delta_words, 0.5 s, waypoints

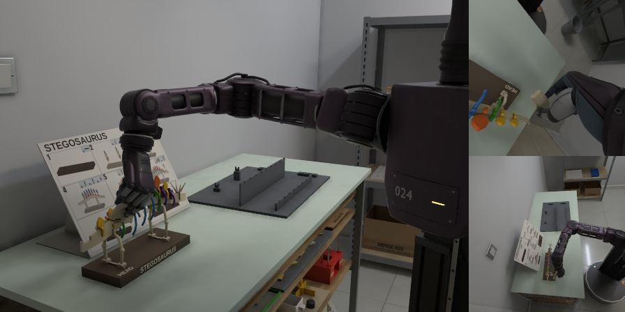R -218 294 843, -58 81 9, 62 51 -60, 12, tips 12 22 104, 12 56 105, 5 38 53, -8 36 47, -19 35 43. Base. Camera 474, 0 22 98, 100 0 0

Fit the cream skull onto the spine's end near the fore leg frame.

R left 77 down 15 near 5 ccw 16 close 12t501509498i501492498m500500501r500500500l500500501 B500500500
